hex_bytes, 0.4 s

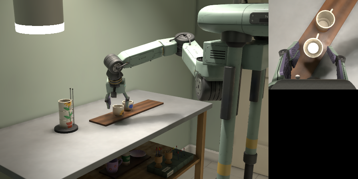R -78 425 1484, 5 88 47, 100 0 -10, 76. Base. Camera 495, 0 23 97, 100 0 0

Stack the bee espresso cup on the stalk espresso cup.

7EB8038F37F68018009E2800800800
